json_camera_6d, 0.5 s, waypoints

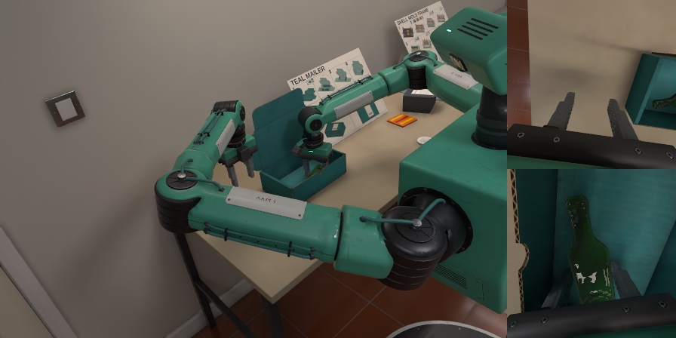R 219 17 1314, 17 83 53, -84 -16 51, 57. L -31 26 1126, 17 83 53, 77 -45 46, 50. Base. Camera 1543, -17 -83 -53
{"right": {"position": [0.219, 0.017, 1.314], "rotation": [-0.509, 0.536, -0.673, -0.844, -0.156, 0.514], "gripper": 0.057}, "left": {"position": [-0.031, 0.026, 1.126], "rotation": [-0.615, -0.325, 0.718, 0.769, -0.447, 0.457], "gripper": 0.050}, "base": [0.000, 0.000, 0.000]}

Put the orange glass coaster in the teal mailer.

{"right": {"position": [0.219, 0.016, 1.312], "rotation": [-0.509, 0.538, -0.672, -0.844, -0.158, 0.513], "gripper": 0.072}, "left": {"position": [-0.032, 0.026, 1.126], "rotation": [-0.615, -0.326, 0.718, 0.769, -0.446, 0.457], "gripper": 0.050}, "base": [0.000, 0.000, 0.000]}
